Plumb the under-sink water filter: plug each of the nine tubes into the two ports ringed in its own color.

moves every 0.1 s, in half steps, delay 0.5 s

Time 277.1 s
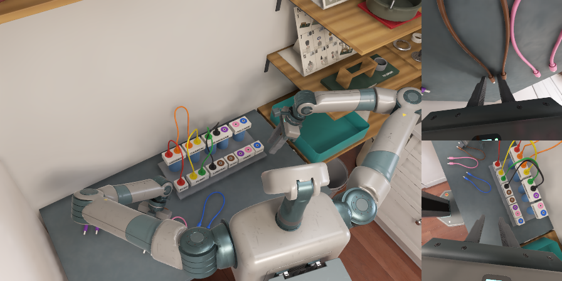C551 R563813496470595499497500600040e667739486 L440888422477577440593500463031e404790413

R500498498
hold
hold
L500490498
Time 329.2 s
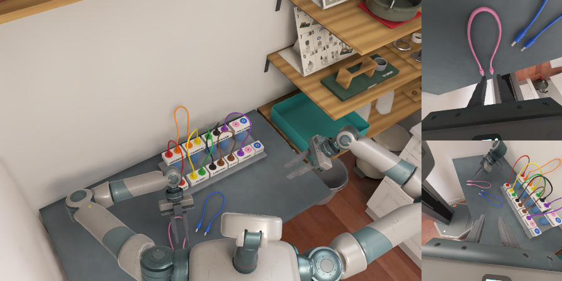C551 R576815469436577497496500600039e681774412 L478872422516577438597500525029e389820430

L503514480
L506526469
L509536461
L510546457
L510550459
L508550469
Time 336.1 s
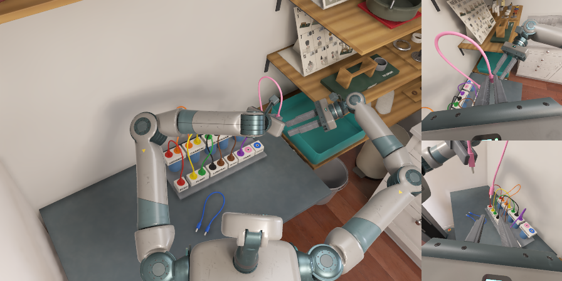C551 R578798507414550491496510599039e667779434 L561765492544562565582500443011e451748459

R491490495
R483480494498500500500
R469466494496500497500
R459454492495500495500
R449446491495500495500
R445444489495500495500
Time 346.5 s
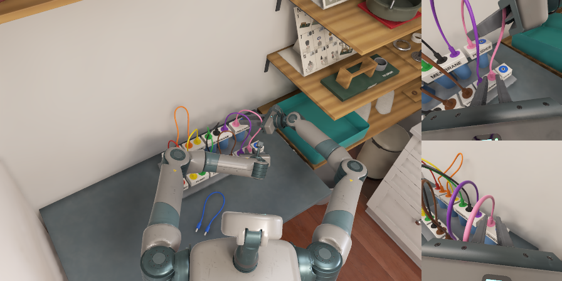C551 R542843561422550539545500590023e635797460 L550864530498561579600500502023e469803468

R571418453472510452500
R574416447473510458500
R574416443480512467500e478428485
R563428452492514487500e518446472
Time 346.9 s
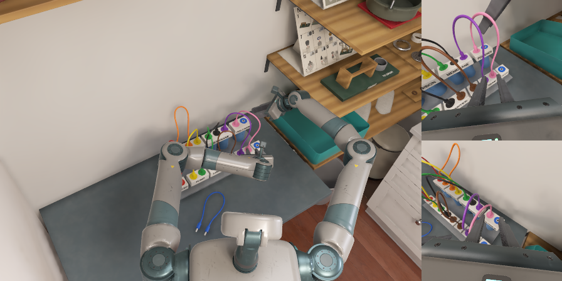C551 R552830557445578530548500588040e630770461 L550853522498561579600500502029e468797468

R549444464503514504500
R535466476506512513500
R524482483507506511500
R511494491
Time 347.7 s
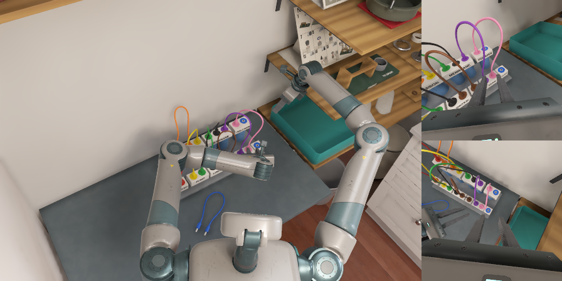C551 R575805543472593522561500579040e635749452 L551851521498561579600500502029e468796468

hold
hold
R498498500
R498500500
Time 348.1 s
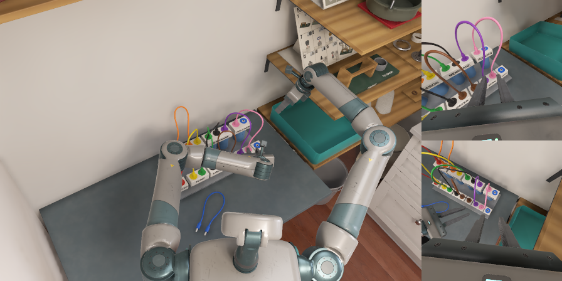C551 R576805543470593523561500579040e636749452 L550851521498561579600500502029e468796468

hold
R496500497
hold
hold
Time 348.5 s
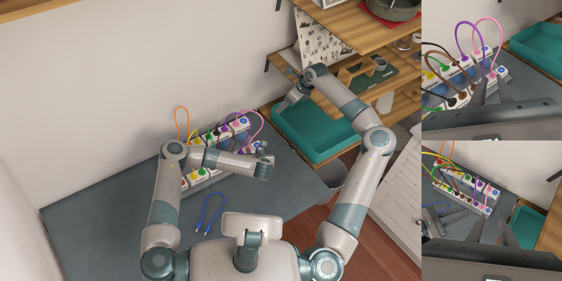C551 R576805542470593523561500579040e636749451 L551851521498561579600500502029e468796468

hold
R498498498 B499498504
B497490516
B495479534
B492470550
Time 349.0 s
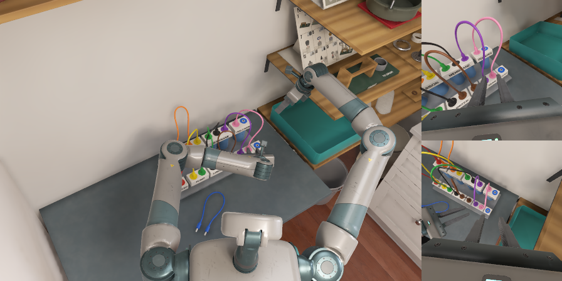C551 R576806543470593523561500579040e636750452 L551851521498561579600500502029e468796468

B491465558
B491464558
B492467552
B494475541
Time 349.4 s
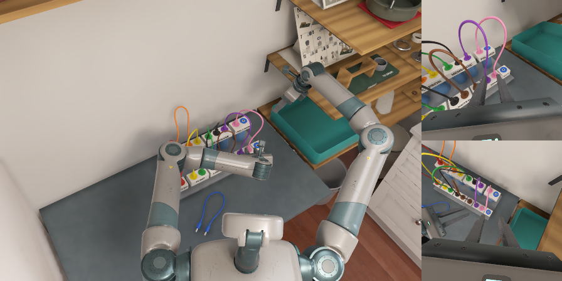C551 R570806544469593521557500582040e635750456 L545851521494561579600500508029e466796464

B497487523
hold
hold
hold
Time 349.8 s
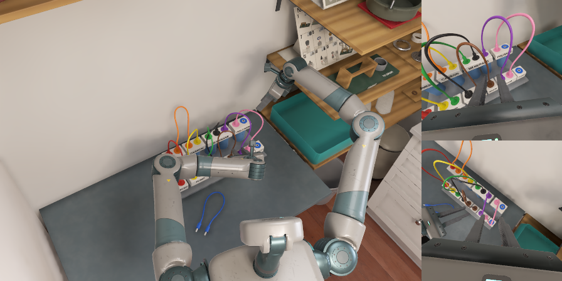C551 R552806546466593516542500591040e630750470 L532851519481561577597500524029e462796450

hold
hold
hold
hold
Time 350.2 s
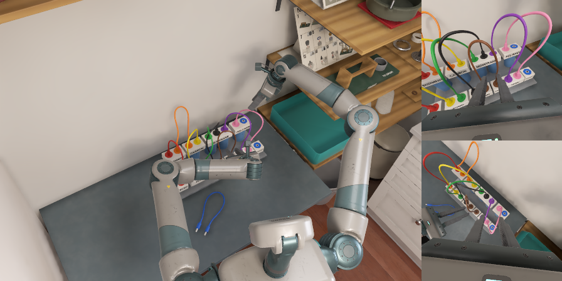C551 R546806547466593514538500592040e627750474 L527851519478561576596500528029e461796446

hold
R499496496 L494498485496502499500
R503496496 L492498469490504497500
R506496497 L485496444479510493500
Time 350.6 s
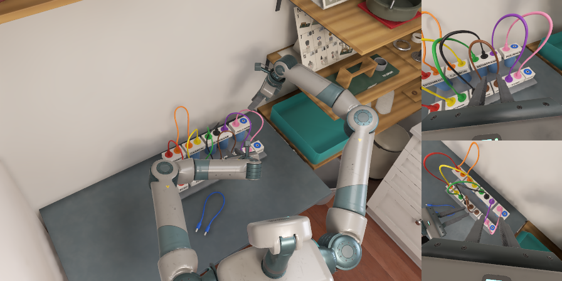C551 R547806546465593514538500592040e628750474 L528851519478561576596500528029e462796446

R508496497500502500500 L480498425467514492500
R506496497 L476500410455520490500e427478476
Re494502503 L475502400447524491500e429474474
R502496498 L475502398441526492500
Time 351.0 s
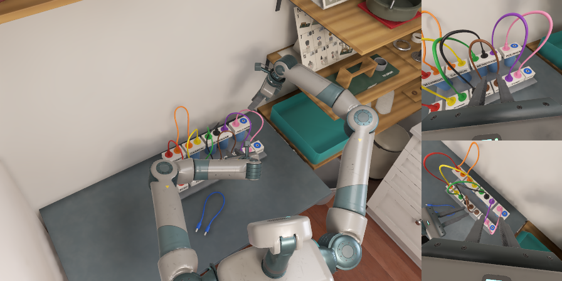C551 R547806546465593514538500592040e628750474 L527851517479563575596500527029e460796446

L477506398438526494500
R500496498 L477504402436528495500
L475508402436528497500
L471510401436528499500
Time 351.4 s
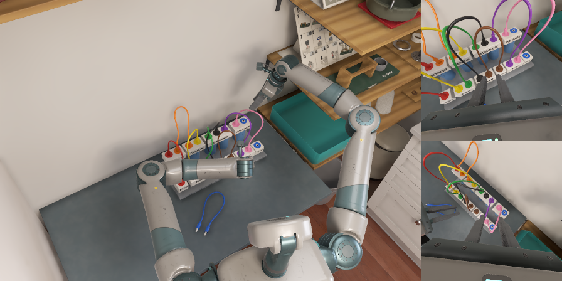C551 R548805547465593515539500592040e629749474 L523851502490580559599500516029e448792442

L469514401435526503500
L467520401436526508500
L465528402438526510500
L462538404440526512500e515524506
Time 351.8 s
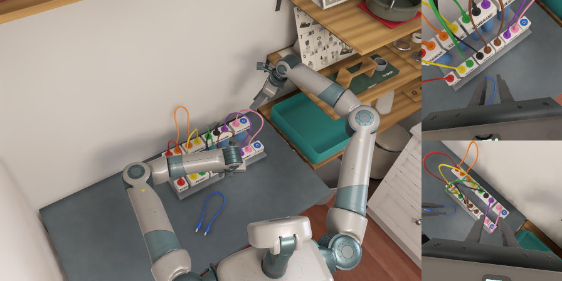C551 R548805547465593515539500592040e629749473 L519853484500597525600501499029e439790439

L461548412444524513500e525510511
L469556429454522512500e530496514
L476560450464516509500e532504514
L483550474477510507500e529514512
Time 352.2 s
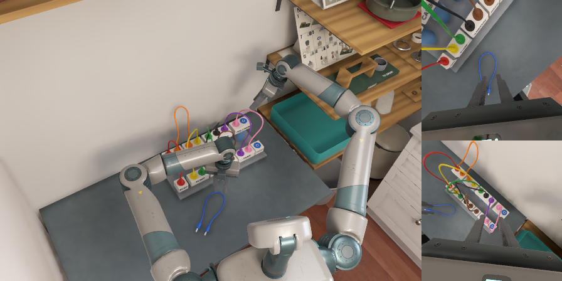C551 R548805547465593515539500592040e629749473 L513857467497599486598500482029e439793438

L490536487487506504500
L495518495496504503500
hold
L500500498500500500500
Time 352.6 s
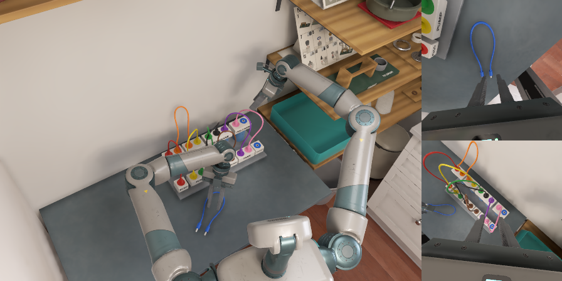C551 R548805547465593515539500592040e629749473 L507867454486590458595500469029e443794440

hold
hold
L495506491
L492516483
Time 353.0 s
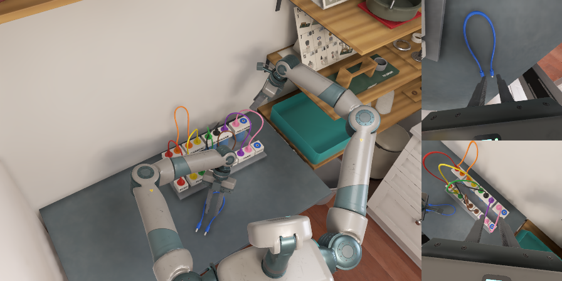C551 R548805547465593515539500592040e629749473 L506872453483587453594500466029e446796441

L490528470
L487538464
L487546462
L489550464
L490548472
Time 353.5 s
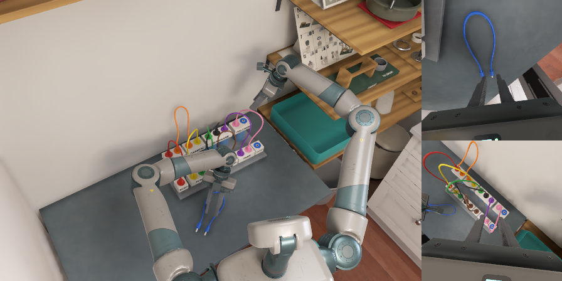C551 R548805547465593515539500592040e629749473 L506872452483587453594500466029e445797441

L492544481
L495534489
L497522494
hold
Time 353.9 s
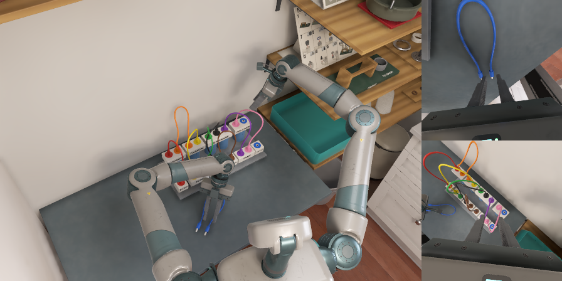C551 R548805546465593515539500592040e629749473 L504880446483587453594500466029e442803439

hold
hold
L500500498500500500471
hold
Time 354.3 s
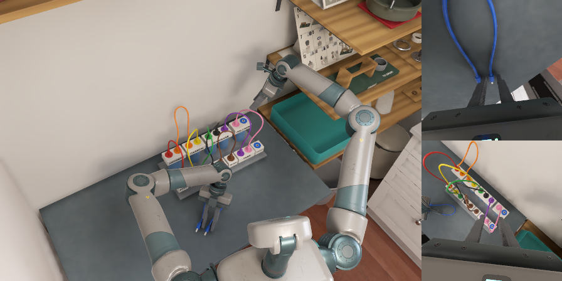C551 R548805547465593515539500592040e629749473 L503887443483587453594500466029e441807438

hold
hold
hold
hold
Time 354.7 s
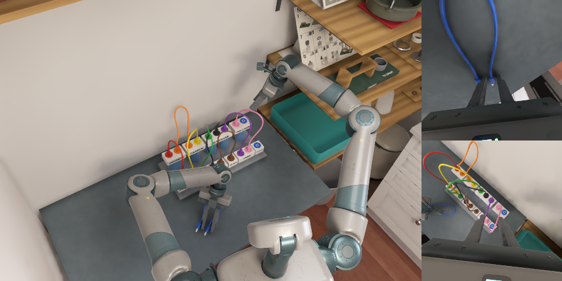C551 R548805546465593515539500592040e629749473 L503888443483587453594500466017e441807438

L498488498
L498472498
L500446500504502499500e492458503
L504424501510506497500e488444502
L509400505519512492500e482424500
L513382510528518488500e473416492
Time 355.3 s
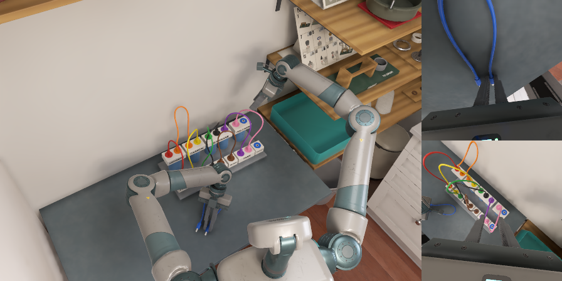C551 R548805547465593515539500592040e629749473 L503888443483587453594500466012e441807438

L518374519534522484500
L523376523537524481500
L531380526539526477500
L534384531542528473500
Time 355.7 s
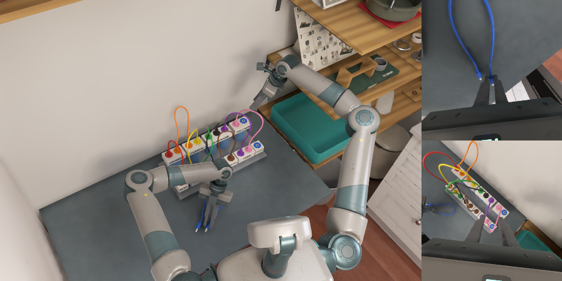C551 R548805547465593514539500592040e629749473 L504876444483590459593500463012e439798438

L540388536542530471500
L543392538543530467500
L549398541541532465500
L552402545539532463500
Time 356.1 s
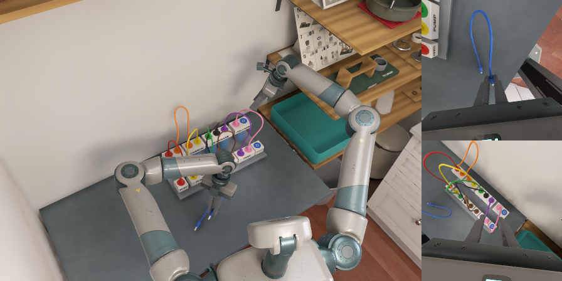C551 R548805546465593515539500592040e629749473 L508853448490598483586500449012e434782435

R503496494500498500500 L556404550538532461500e463502475
R510496489500496500500 L560404550538532457500e461516475
R519494480500492502500 L564406553536532454500
R528492471497488504500 L567410555534530454500
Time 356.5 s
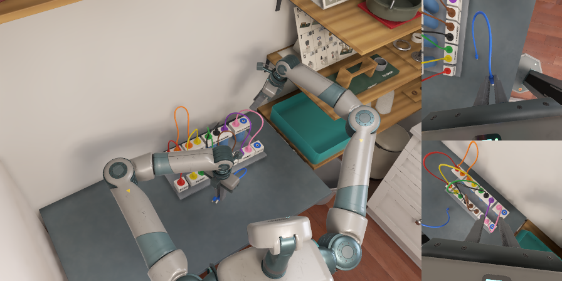C551 R548805546465593515539500592040e629749473 L516834455509599510575500434012e428773431

R539490463497480506500 L571412560530530454500
R548490456495474507500 L574412562528530453500
R553492449493466509500 L578414565524528453500
R556492447491462509500 L582416567522526455500
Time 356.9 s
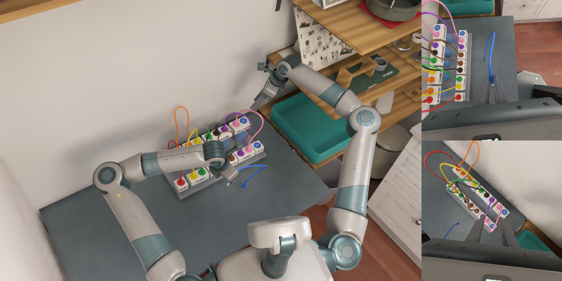C551 R550805545465593514537500593040e631750473 L527817465537589527560500420012e422775427

R556492443489458509500e535524493 L582420567517524460500
R554490443489458509500e529522494 L578426567515520466500
R552490440489460509500e527520494 L569438558509512475500
R546492440489464509500e523520495 L556450546506506485500
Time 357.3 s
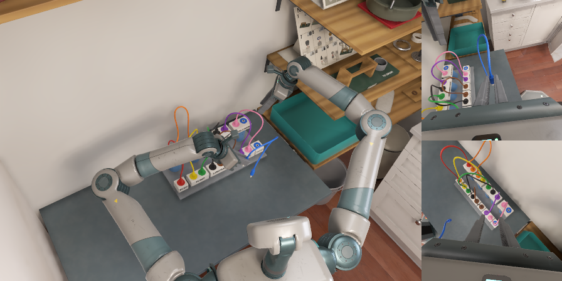C551 R558804538459591506522504597040e641753470 L540801476565569531543500410012e422784428

R538496443491468505500 L540464532
R529498445492474503500 L524476517
R512502453494480503500 L511488508
R499504462496486501500
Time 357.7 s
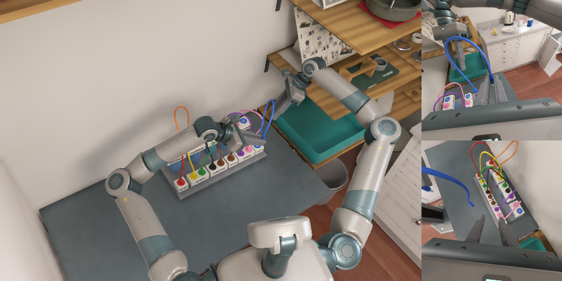C551 R568802528455589489496511599040e649757468 L554788489582550526530500405012e432791435

R489506474498490502500
R486504484498494500500
hold
hold
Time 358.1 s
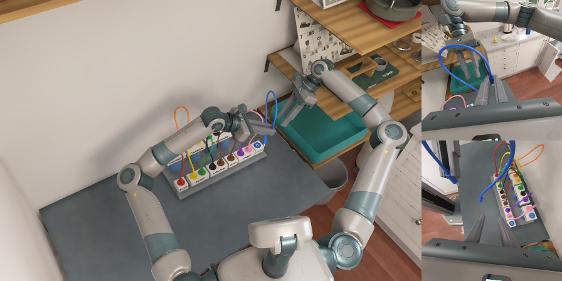C551 R574802519455586476479515596040e654760466 L560783494584548526530500405012e439790438

hold
hold
hold
hold
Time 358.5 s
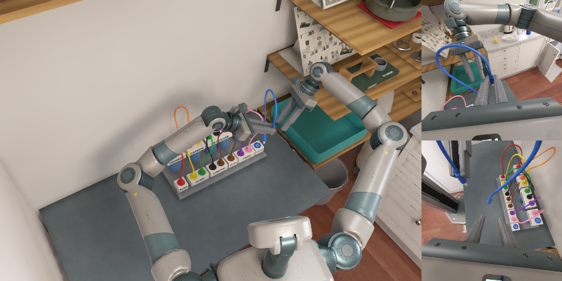C551 R573804516456586473474517595040e653761467 L561783494584548526530500405012e439790438

hold
hold
hold
hold
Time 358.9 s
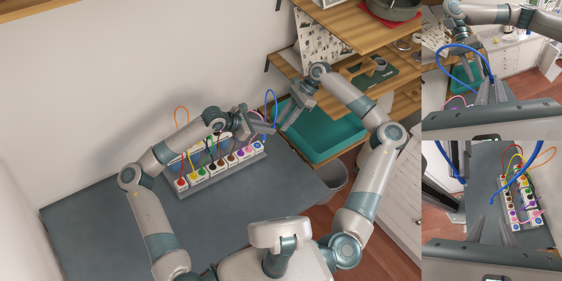C551 R573804516456586473474517595040e653761467 L561783494584548526530500405012e439790438

hold
hold
hold
R489498492
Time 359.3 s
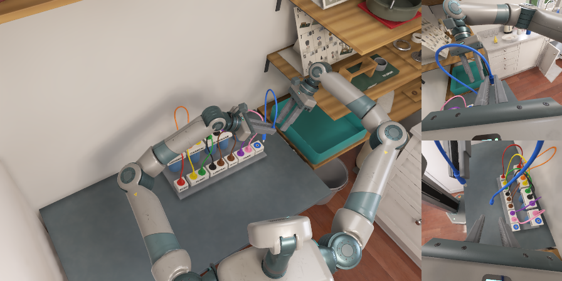C551 R573804516456586473474517595040e653761467 L561783494584548526530500405012e439790438

R478500487500500502500
R459504478499500504500e489500507
R445508474497502506500e487502508
R439518472e485506510
R445528474499500504497e484512512
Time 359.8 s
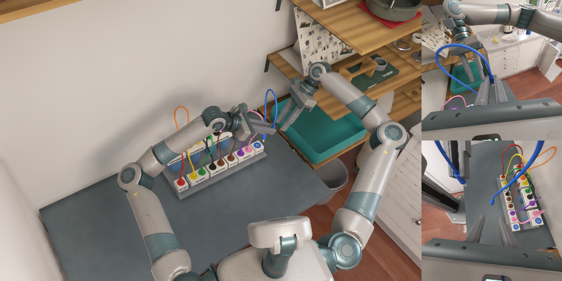C551 R572804516456586473474517595040e653761467 L561783494584548526530500405012e439790438

R455530478500500502500
R466526481500500502496
R478520485
R485514490
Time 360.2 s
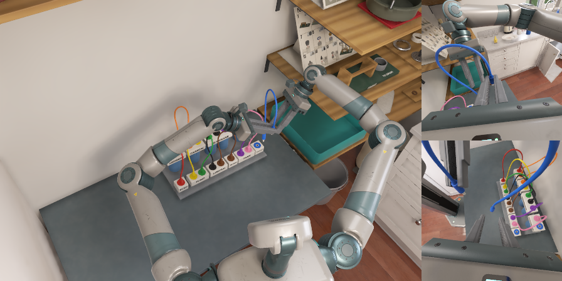C551 R564806512454584472475517595040e652761468 L561783494584548526530500405012e439790438

hold
R495500495
hold
R498498498500500500467
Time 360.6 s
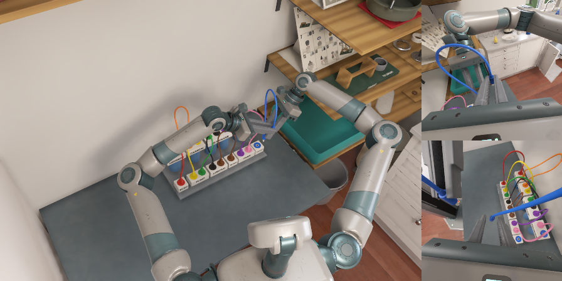C551 R557811509453584472474517595033e651763469 L561783494584548526530500405012e439790438

hold
hold
hold
hold
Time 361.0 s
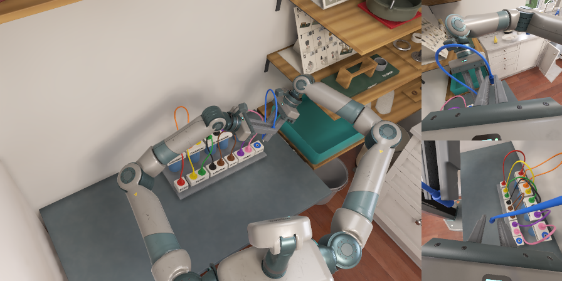C551 R556812509453583472474517595033e651763469 L561783494584548526530500405012e439790438

hold
R496490503502502500500 L499504506500498500500
R494484515502504500500 L499514520500492500500
R488482541502510498500 L501536536500482500500
R483486564504518499500 L501556551500472498500e502520500
R479490582506524499500 L502574561502464498500e502522500
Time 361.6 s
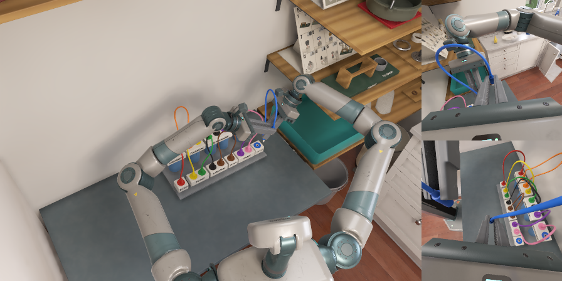C551 R556812509452583472474517595013e650763469 L561783494584548526530500405012e439790438

R478494592506530501500 L499584564502456498500e510530503
R477498596508534501500 L500586563502452500500
R479498596508538499500e453492516 L500582561500448500500
R478500592510538497500e454490514 L501580557500448500500
